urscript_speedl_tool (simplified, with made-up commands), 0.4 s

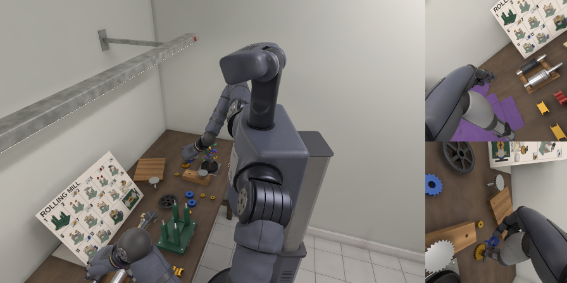R -116 842 1084, -3 85 53, -95 14 -27, 8, tips 15 31 124, 15 64 125, 7 45 67, -10 41 59, -21 41 53. L -266 692 382, 0 100 0, 96 0 -30, 96, tips 15 12 123, 21 -106 124, 4 -106 125, -13 -107 122, -28 -104 102. Base. Camera 981, 0 55 84, 100 -1 0

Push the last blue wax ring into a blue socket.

right: speedl(in_tool([0.038, -0.199, 0.009, -0.20, -0.44, -0.28]), a=5)
right: rq_move(255)
right: set_thumb([0.000, 0.000, 0.000])
right: set_index([0.000, 0.000, 0.000])
right: set_middle([0.000, 0.000, 0.000])
right: set_ring([0.000, 0.000, 0.000])
right: set_little([0.000, 0.000, 0.000])
left: speedl(in_tool([0.000, 0.000, 0.000, 0.00, 0.00, 0.00]), a=5)
left: rq_move(0)
left: set_thumb([0.000, 0.000, 0.000])
left: set_index([0.000, 0.000, 0.000])
left: set_middle([0.000, 0.000, 0.000])
left: set_ring([0.000, 0.000, 0.000])
left: set_little([0.000, 0.000, 0.000])
set_base([0.000, 0.000, 0.000])
